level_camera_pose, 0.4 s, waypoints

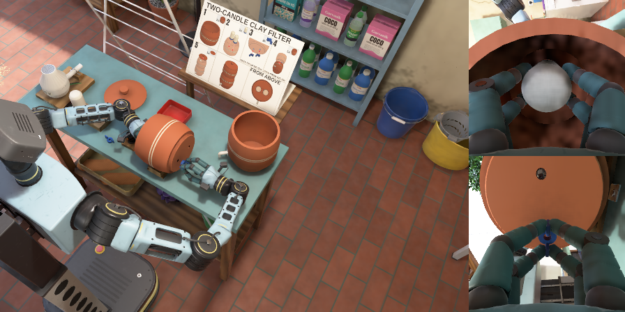R -103 1263 750, -86 0 51, -4 100 -8, 0, tips 18 -5 130, 19 9 130, -19 7 130, -19 -7 130. L -226 1263 822, 66 4 -75, 8 99 12, 33, tips 19 24 130, 19 -25 130, -19 -25 130, -19 25 130. Base. Camera 2194, 5 85 53, 100 -6 0
R474816437414500551496600492000t500500500i500500500m500500500r500500500 L443816455566504425508599512033t500500500i500500500m500500500r500500500 B500500500

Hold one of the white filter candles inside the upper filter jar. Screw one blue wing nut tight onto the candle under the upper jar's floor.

R474816437414501551496600492000t500525484i500459466m500460463r500539466 L444816455566504425508599512018t499479493i501536482m501537482r501465483
